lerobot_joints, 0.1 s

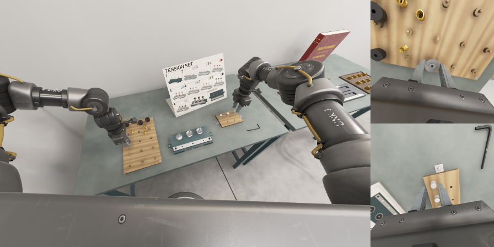R joints 89 14 -128 40 -62 27 14, 677 -307 57, 0 0 -100, -94 -33 0, 29. L joints 93 47 -122 116 -62 -11 85, 430 330 42, 0 0 -100, -94 -33 0, 36. Torso joints 808. Base. Camera 124 4 644, 59 2 -81, 3 -100 0
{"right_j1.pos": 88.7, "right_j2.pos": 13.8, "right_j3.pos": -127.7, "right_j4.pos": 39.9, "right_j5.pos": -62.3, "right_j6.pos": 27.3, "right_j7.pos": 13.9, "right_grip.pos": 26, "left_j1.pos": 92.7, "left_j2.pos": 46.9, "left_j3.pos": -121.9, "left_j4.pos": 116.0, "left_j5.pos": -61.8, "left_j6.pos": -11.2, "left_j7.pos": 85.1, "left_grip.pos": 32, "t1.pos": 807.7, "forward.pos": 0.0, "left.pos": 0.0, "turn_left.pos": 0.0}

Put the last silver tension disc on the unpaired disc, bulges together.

{"right_j1.pos": 88.5, "right_j2.pos": 13.5, "right_j3.pos": -128.1, "right_j4.pos": 39.0, "right_j5.pos": -62.2, "right_j6.pos": 28.0, "right_j7.pos": 13.6, "right_grip.pos": 26, "left_j1.pos": 95.9, "left_j2.pos": 42.0, "left_j3.pos": -120.7, "left_j4.pos": 118.3, "left_j5.pos": -64.2, "left_j6.pos": -8.5, "left_j7.pos": 92.4, "left_grip.pos": 23, "t1.pos": 807.9, "forward.pos": 0.0, "left.pos": 0.0, "turn_left.pos": 0.0}
